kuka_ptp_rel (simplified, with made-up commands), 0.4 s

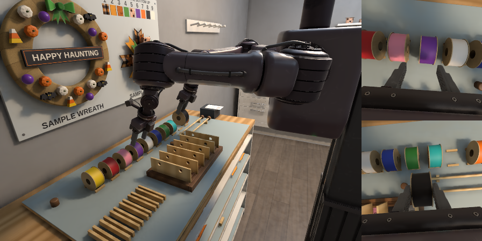R joints 94 39 -96 100 -74 -19 -31, 577 -149 190, 43 0 -90, 0 -100 0, 40. L joints 96 25 -111 81 -60 -11 -34, 635 121 132, 40 1 -92, 0 -100 0, 59. Torso joints 812. Base. Camera 72 709 527, 47 -80 -37, -87 -50 -3

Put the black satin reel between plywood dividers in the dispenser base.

R: PTP_REL {A1 9.86, A2 -11.63, A3 -10.43, A4 8.28, A5 1.50, A6 3.35, A7 20.65}
R: GRIP(30.3)
L: PTP_REL {A1 -1.63, A2 -7.00, A3 -0.56, A4 -13.09, A5 2.40, A6 3.66, A7 -4.81}
